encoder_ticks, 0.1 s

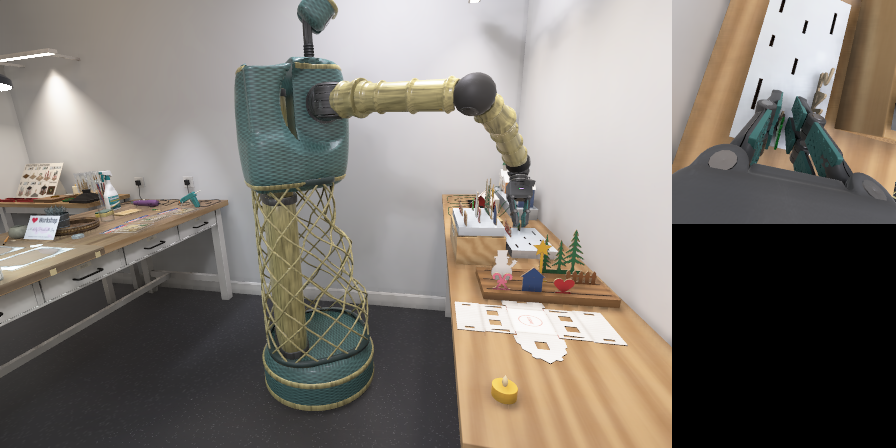R joints 89 60 62 93 76 88 158, 667 -555 65, -26 -41 -87, -85 53 1, 16. Torso joints 779. Base. Camera -343 -1543 434, 28 92 -27, 95 -31 -5
3057,2733,2752,3101,2913,3047,3846,16,779,0,0,2048

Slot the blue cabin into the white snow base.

3080,2757,2747,3128,2896,3058,3824,16,779,0,0,2048
